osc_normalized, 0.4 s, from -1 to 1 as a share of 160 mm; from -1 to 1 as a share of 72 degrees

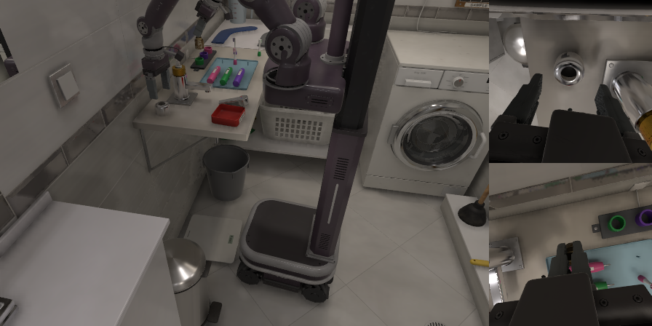R 506 -212 1055, 48 4 -88, 9 -100 0, 9. L 517 122 949, 0 1 -100, -6 -100 -1, 75. Base. Camera -89 1100 1491, 23 -76 -62, -96 -29 1

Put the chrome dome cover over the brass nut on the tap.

[0.000, 0.000, 0.000, 0.000, 0.000, 0.000, 1.00, 0.003, 0.020, -0.090, 0.000, 0.001, 0.105, -0.60, 0.000, 0.000, 0.000]
